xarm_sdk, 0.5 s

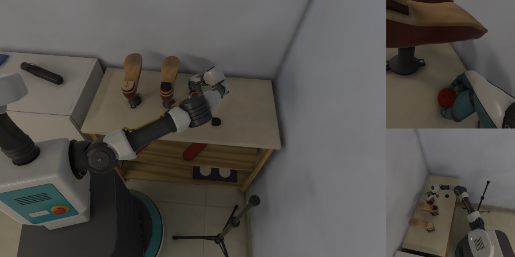R 479 -591 15, -3 8 -100, 93 37 0, 32, tips 15 13 124, 16 77 126, 6 44 73, -10 41 64, -21 39 59. Base. Camera -312 -372 922, 53 -15 -84, -23 -97 3
arm.set_servo_cartesian([478.9, -590.7, 14.5, 179.8, -4.9, 111.5])
arm.set_gripper_position(281)
arm.move_thumb(15.1, 13.3, 124.5)
arm.move_index(15.5, 76.6, 125.6)
arm.move_middle(6.5, 43.6, 73.0)
arm.move_ring(-9.6, 40.7, 64.4)
arm.move_little(-20.9, 38.9, 58.5)
base.move(0.0, 0.0, 0.0)

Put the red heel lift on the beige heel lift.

arm.set_servo_cartesian([477.4, -588.3, 69.0, 178.0, -6.4, 112.7])
arm.set_gripper_position(264)
arm.move_thumb(15.5, 14.6, 124.5)
arm.move_index(14.5, 75.6, 125.6)
arm.move_middle(6.5, 43.5, 72.9)
arm.move_ring(-9.7, 40.8, 64.1)
arm.move_little(-20.6, 38.9, 58.5)
